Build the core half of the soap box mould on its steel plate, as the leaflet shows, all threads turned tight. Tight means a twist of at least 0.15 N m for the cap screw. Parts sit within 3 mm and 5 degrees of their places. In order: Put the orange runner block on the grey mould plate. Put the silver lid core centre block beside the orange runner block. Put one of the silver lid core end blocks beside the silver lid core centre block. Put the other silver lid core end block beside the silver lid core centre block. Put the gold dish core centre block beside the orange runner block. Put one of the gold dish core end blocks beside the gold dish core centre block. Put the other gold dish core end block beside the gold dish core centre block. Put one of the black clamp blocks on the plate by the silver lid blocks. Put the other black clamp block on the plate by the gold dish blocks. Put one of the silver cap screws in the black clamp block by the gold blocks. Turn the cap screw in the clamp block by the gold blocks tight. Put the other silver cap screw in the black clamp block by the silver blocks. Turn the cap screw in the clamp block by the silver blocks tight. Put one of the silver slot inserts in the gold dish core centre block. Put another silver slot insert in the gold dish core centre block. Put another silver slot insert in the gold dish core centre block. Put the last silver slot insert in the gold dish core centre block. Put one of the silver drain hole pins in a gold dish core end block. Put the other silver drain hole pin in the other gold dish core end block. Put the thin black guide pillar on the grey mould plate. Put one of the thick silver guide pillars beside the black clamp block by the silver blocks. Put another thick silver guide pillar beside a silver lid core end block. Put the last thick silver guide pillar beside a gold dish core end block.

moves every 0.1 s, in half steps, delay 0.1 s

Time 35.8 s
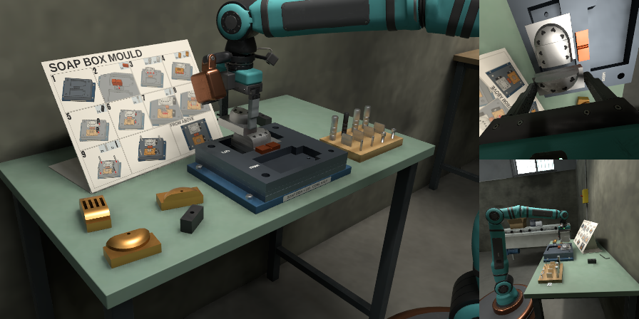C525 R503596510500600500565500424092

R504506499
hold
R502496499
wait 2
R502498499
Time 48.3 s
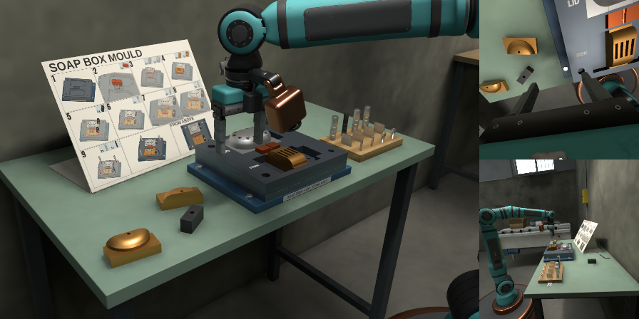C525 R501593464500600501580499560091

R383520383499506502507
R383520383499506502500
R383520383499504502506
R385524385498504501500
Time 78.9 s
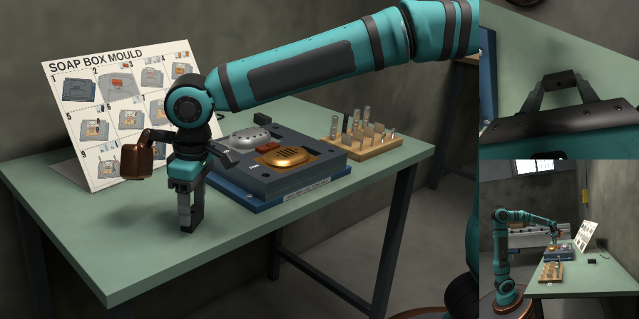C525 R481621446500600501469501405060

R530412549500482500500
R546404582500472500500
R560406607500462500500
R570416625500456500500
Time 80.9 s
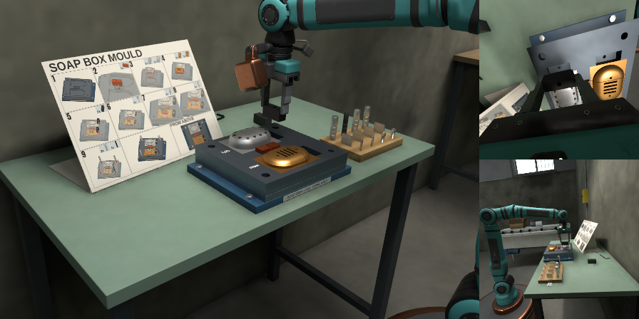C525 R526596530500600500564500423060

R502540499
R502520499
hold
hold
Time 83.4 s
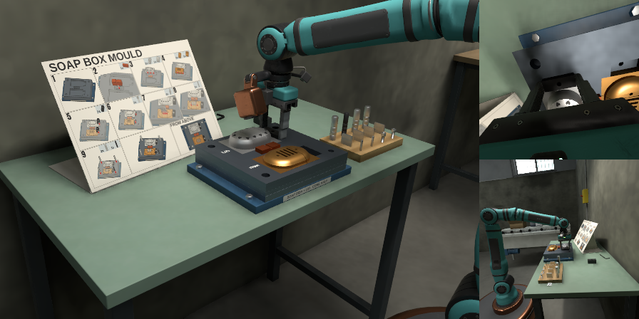C525 R526610529500600500565500424060

hold
hold
hold
R502490499
R502476499
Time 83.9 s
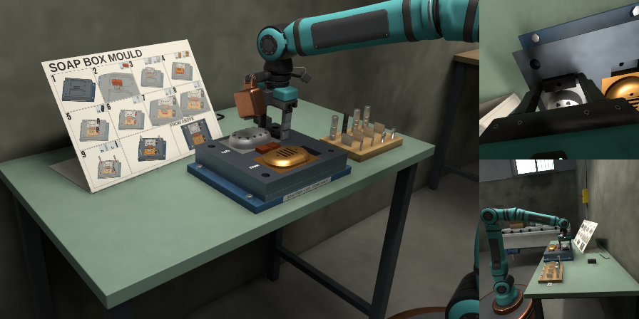C525 R526610529500600500565500424072

R500454500
R501434502
R499426525501500502503
R500430561500502500500
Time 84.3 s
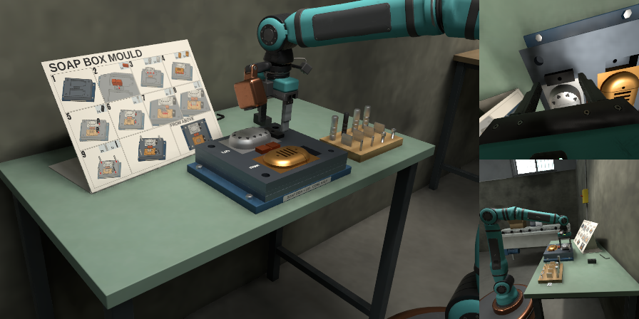C525 R526603530500600500565500424072

R497450601500504500500
R495478633500506500500
R494502652500506500505
R497518660502506499500
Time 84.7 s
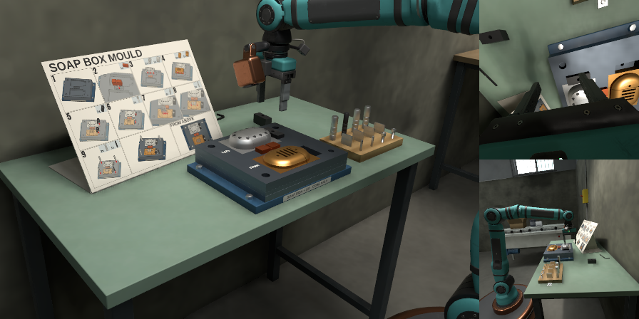C525 R525596546499600500563500422080

R497526660502506499500
R496530658502506499500
R495540648502506499504
R496552631502506499500
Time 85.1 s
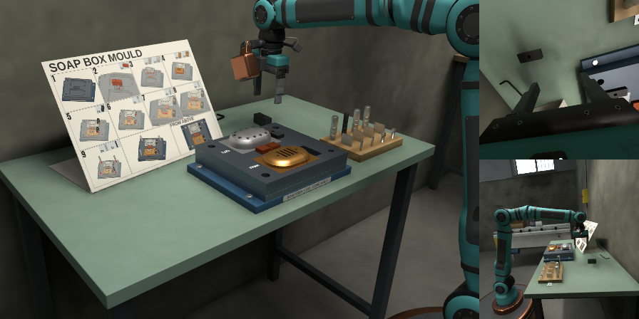C525 R524600572500600500560500420084

R497562601
R499566565
R500560534
R500546513
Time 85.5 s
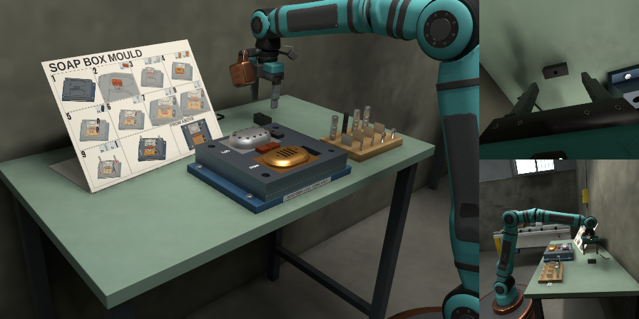C525 R523610589500600500559500419084

R501528504
R500512500
hold
hold
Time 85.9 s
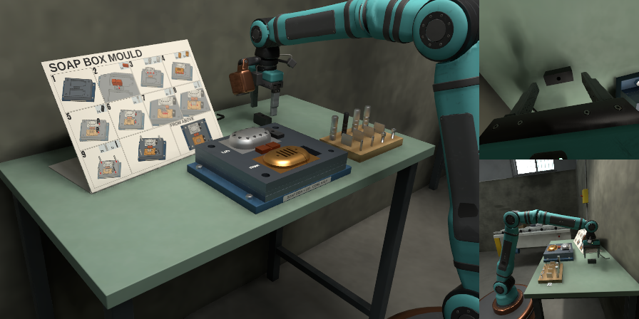C525 R523616590500600500559500419084

hold
R500512500
R500524500
R500532500
R500528500
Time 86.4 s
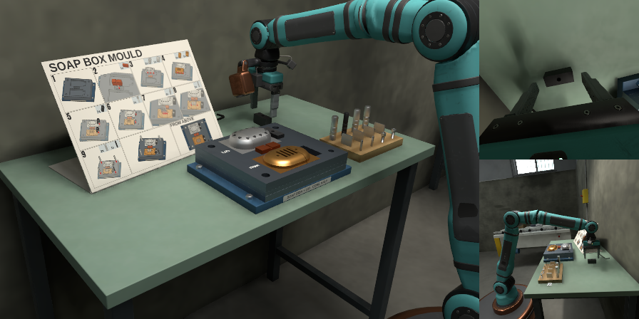C525 R523617590500600500559500419084

hold
R501506498500500500460
R501500498500500500460
R501500498500500500460
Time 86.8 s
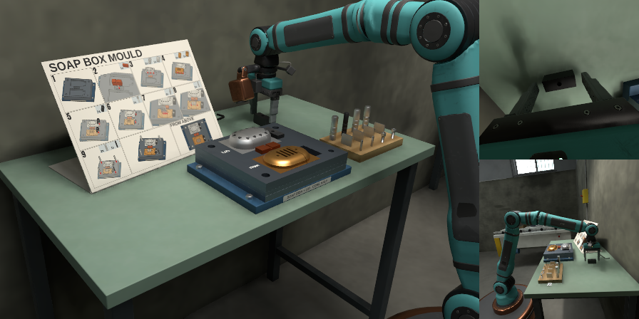C525 R523621590500600500559500419083

R500498500500500500460
R499496498500500500490
R501484498500500500490
R502466493500500500490
R508438472
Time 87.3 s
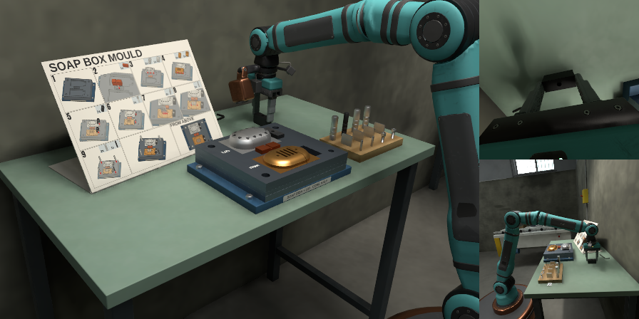C525 R523621590500600500558500419060

R515416445
R524406409500498500500
R533412381500496500500
R538424363
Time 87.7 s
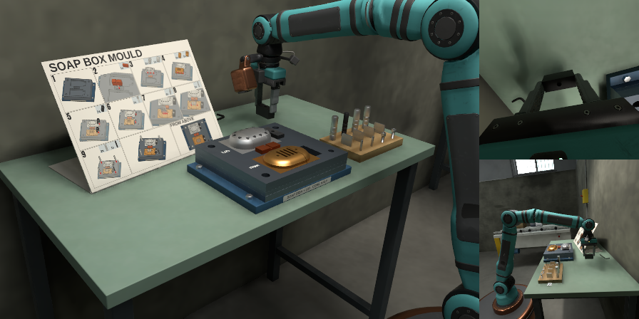C525 R525610583500600500559500419060

R539436354500496500500
R540442352
R540444350498496501500
R542444349498496501500
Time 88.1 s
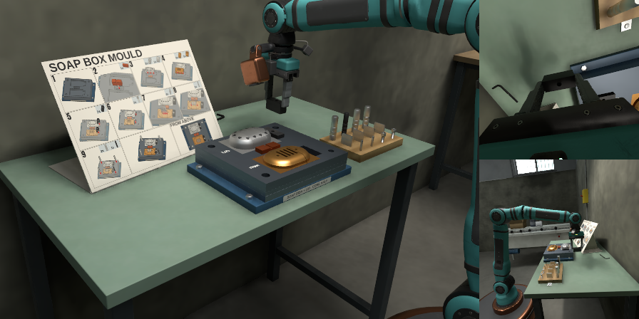C525 R531599561500600501560501420060

R542446349498496501500
R542450351500496500500
R542456351500496500500
R541472354
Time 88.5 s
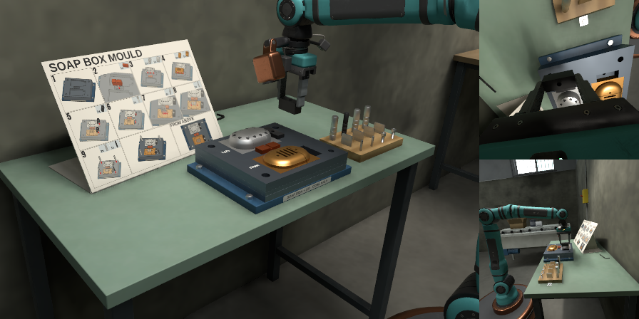C525 R538591536500600500562501422060

R539492361498496501500
R535526381
R527554404
R517570438
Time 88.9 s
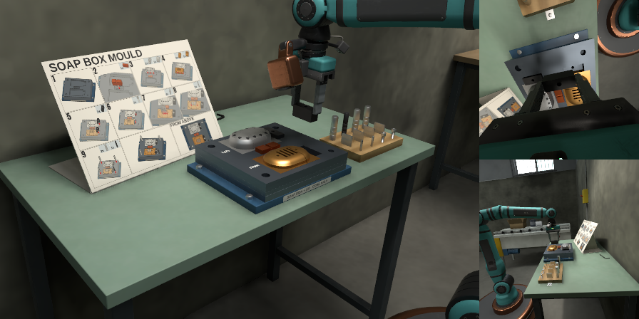C525 R544589513500600501564501423060

R508570466500498500500
R504556486
R503538495
R503518497
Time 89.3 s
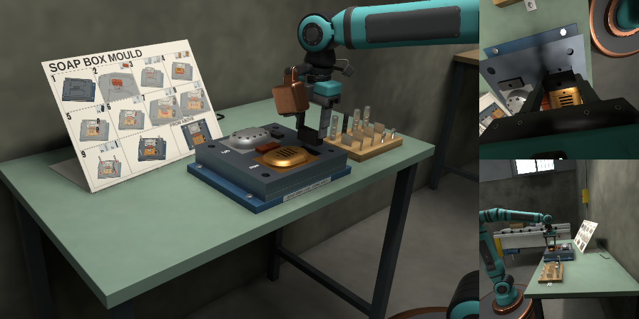C525 R546601506500600500565500424060

hold
hold
hold
hold
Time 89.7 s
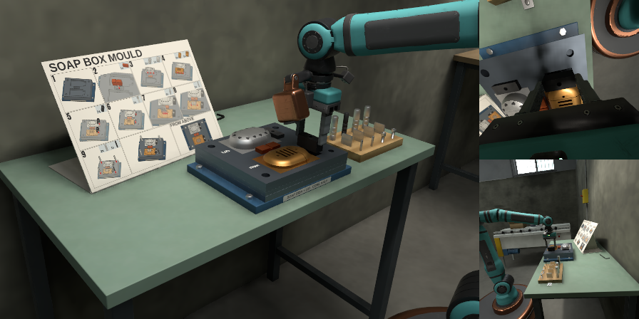C525 R546603505500600500565500424060

R500498500
R502502499
R502506499
R502512499
R502520499
R502526499
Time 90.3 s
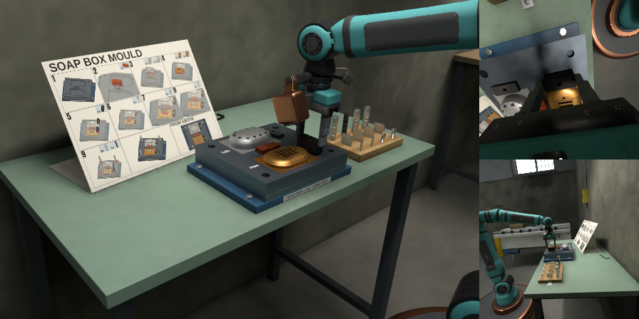C525 R546605505500600500565501424060

R502528499
R502522499
R500512500
hold
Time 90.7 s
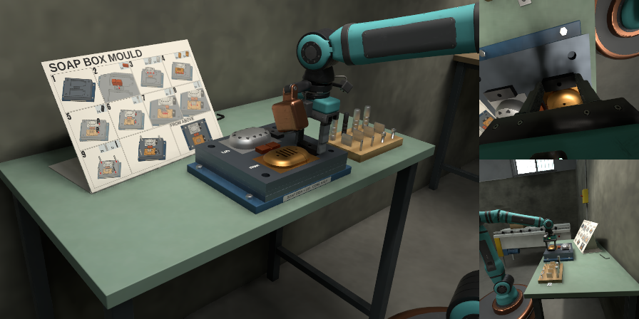C525 R546609506500600500565500424060

R501500498
hold
hold
R501502498500500500512
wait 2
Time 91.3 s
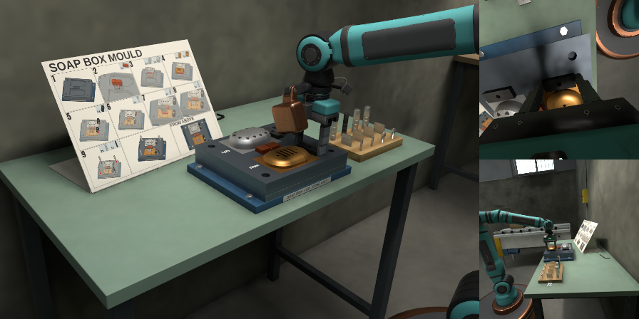C525 R546610506500600500565500424071

R502498499
R502492499
R502478499
R505458503
R513436509
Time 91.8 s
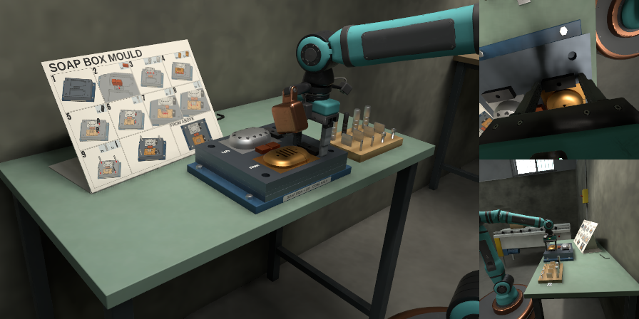C525 R546610506500600500565500424072

R535430525500498500491
R567436547
R596454567500496500489
R614472580500494500500
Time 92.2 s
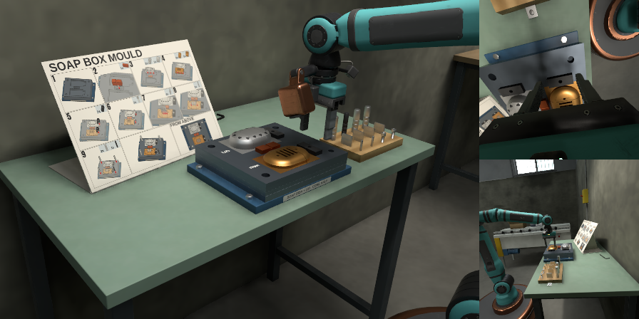C525 R551600509500600500565500424063

R622488586500494500492
R624500590502494499500
R626504591501494498492
R626506591
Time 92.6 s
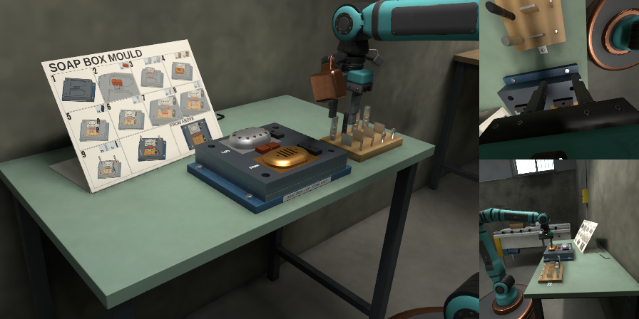C525 R569596523499600499568501426047

R626508589501494498492
R623512588
R614524580501494498496
R599540570
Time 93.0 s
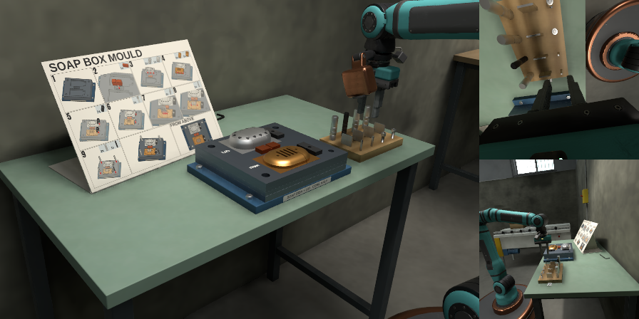C525 R589598538499600499570500429031

R575552552501496498500
R548558533
R526554517
R512542507
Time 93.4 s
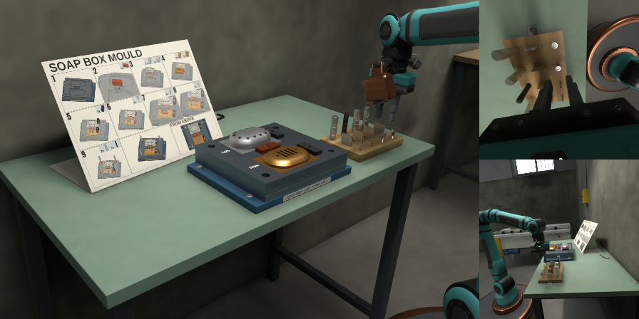C525 R603605547499600500572500430027

R504526501
hold
hold
R501500498
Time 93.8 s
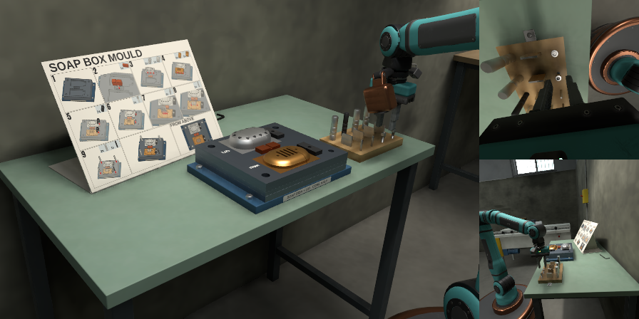C525 R604611549500600500572500430027

hold
hold
R500510500
R498522501
R498528501
